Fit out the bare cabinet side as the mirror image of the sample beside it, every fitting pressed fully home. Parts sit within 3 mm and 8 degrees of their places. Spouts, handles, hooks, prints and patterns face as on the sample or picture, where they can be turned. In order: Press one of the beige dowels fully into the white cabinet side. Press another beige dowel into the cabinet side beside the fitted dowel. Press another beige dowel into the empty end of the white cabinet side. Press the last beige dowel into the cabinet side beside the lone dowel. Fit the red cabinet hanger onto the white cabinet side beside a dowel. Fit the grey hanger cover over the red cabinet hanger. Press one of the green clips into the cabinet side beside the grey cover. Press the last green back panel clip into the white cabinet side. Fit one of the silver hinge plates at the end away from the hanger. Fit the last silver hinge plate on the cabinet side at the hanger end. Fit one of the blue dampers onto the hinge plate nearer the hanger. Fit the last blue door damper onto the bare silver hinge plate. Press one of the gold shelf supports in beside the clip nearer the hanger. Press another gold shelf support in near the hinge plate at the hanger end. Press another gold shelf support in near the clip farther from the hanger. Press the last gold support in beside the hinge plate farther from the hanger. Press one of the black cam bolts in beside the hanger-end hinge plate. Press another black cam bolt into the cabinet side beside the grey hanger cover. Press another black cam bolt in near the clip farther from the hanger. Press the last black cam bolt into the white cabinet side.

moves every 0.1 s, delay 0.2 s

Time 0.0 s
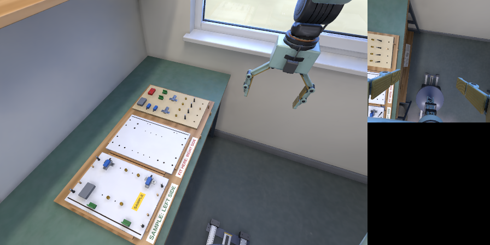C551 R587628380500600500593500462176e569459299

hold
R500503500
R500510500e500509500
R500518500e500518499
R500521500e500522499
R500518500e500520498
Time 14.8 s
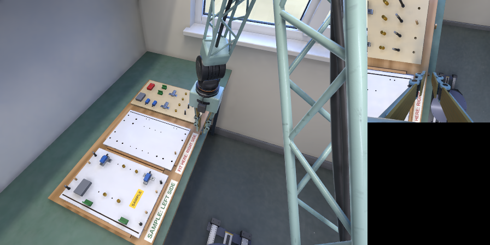C551 R522674381500600500592500462022e531483331

R500513500
R500509500
R500505500
hold
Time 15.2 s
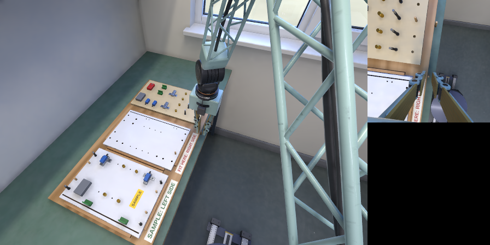C551 R522679381500600500592500462022e531486334

hold
hold
R500500500500500500478
hold
hold
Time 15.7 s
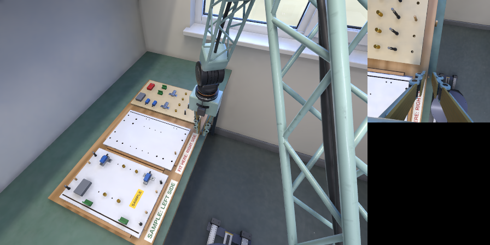C551 R522679381500600500592500462022e531487335

hold
hold
hold
R500499500
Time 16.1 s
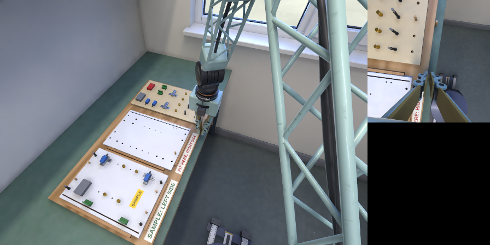C551 R522679381500600500592500462006e531487335

R500493500
R499485500
R497472498
R494462496
R484460489
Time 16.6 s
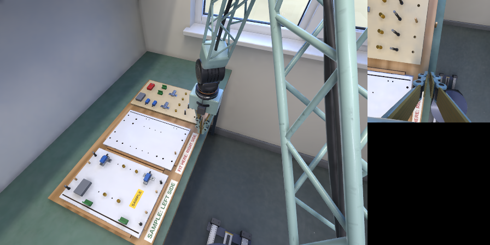C551 R521675381500600501592500462006e531482330

R472468484
R461483479
R458497476
R462511478
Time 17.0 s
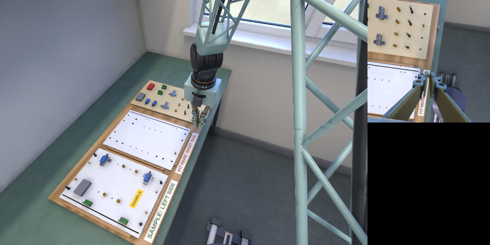C551 R515660377500600501592500462006e529473319

R471519482
R484523491
R494521497
R500514500
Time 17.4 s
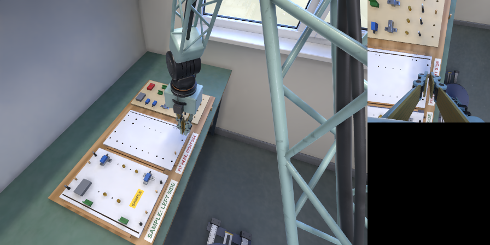C551 R498664367501600501592499462006e516475317

R500507500
R500501500500500500500
hold
hold
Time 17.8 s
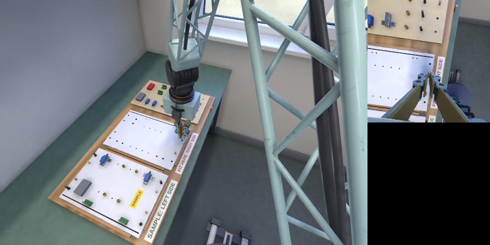C551 R497669367500600500592500462006e515477320

hold
R500504499
R500507499
R500508500
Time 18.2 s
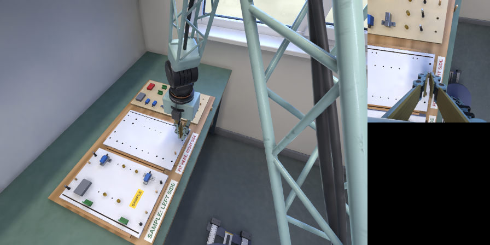C551 R497669367500600500592500462006e515478321

R500507500
R500507500
R500507500
R500509500
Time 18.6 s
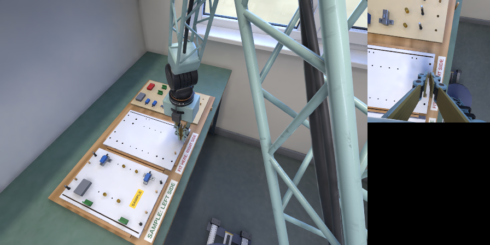C551 R497672367500600500592500462006e514480323

hold
R500505500
R500502500
R500501500
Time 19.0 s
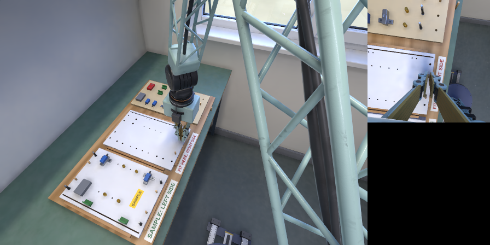C551 R497673367500600500592500462006e514480323

hold
hold
R500501500500500500510
R500501500500500500509
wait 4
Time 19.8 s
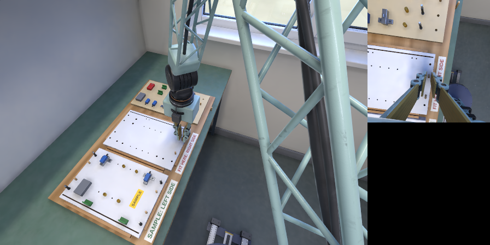C551 R497673367500600500592500462015e514480323

R500498500
R500494499
R500491499
R500491500
R500495501
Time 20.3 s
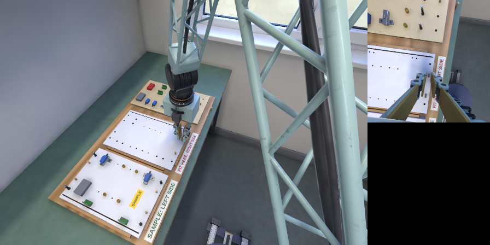C551 R497671367500600500592500462015e515478321

R500498500
hold
hold
hold
R500500500500500500485
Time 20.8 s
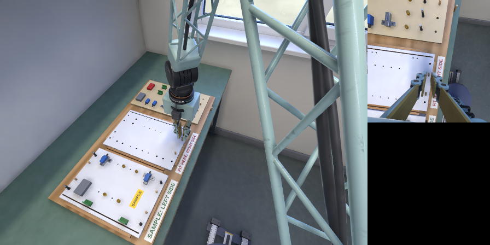C551 R497669367500600500592500462015e515477320

hold
hold
hold
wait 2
R500502500
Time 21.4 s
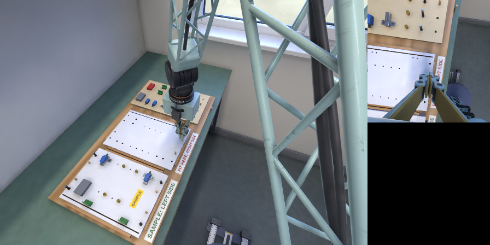C551 R497669367500600500592500462000e515477320

R500506500
R500509500
R500510500
R501513500
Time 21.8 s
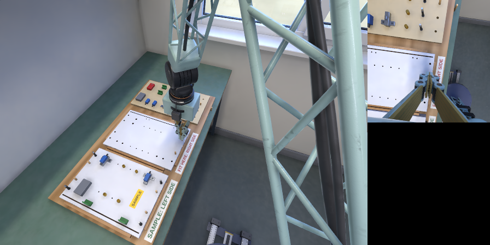C551 R497670367500600500592500462000e515478321

R501516500
R500516499
R500517499
R500516499
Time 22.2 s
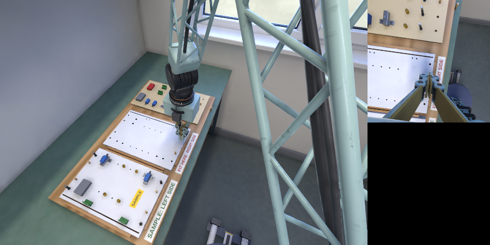C551 R497672367500600501592500462000e514479322

R500501501
hold
R500501500
hold
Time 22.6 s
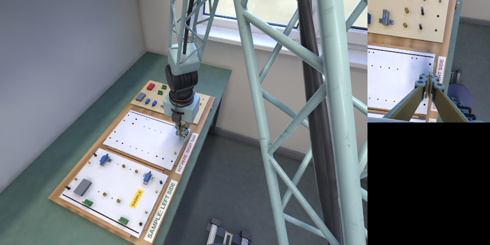C551 R497672367500600500592500462000e514480323

hold
R501494501500500500516
R503487505
R512484517
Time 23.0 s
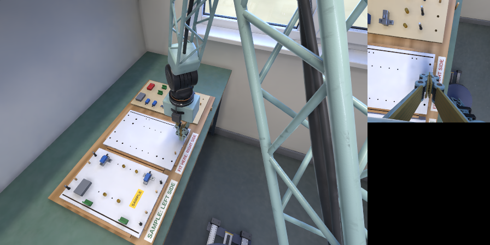C551 R498672367500600500592500462000e514479322

R523487531
R530492540
R531496542
R531500543
